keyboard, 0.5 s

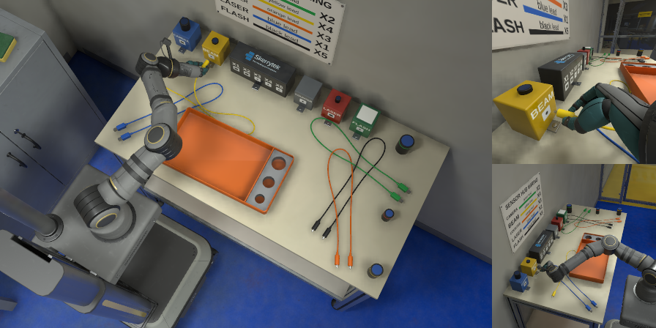R -199 1567 925, 37 70 60, 85 0 -52, 3, tips 14 29 104, 13 51 105, 6 38 52. Base. Camera 1619, -3 94 34, 100 3 0

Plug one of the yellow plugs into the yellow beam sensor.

> d2 f3 w4 x3
